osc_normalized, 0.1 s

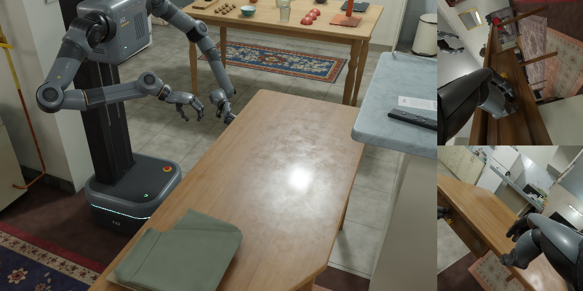R 478 -190 832, 32 10 -94, 91 24 33, 40, tips 16 18 124, 26 75 125, 6 75 125, -15 75 121. L 575 133 624, 95 -7 -31, 2 99 -17, 12, tips 17 -32 124, 25 -61 125, 6 -61 124, -14 -60 120. Base. Camera 1103 -1449 1657, -31 76 -57, 93 37 -1

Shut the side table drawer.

[0.000, 0.000, 0.000, 0.000, 0.000, 0.000, 0.16, 0.000, 0.000, 0.000, 0.000, 0.000, 0.000, 0.000, 0.000, 0.000, 0.000, 0.000, 0.000, -0.030, -0.001, -0.003, 0.000, 0.000, 0.000, 0.75, 0.000, 0.000, 0.000, 0.000, 0.000, 0.000, 0.000, 0.000, 0.000, 0.000, 0.000, 0.000, 0.000, 0.000, 0.000]
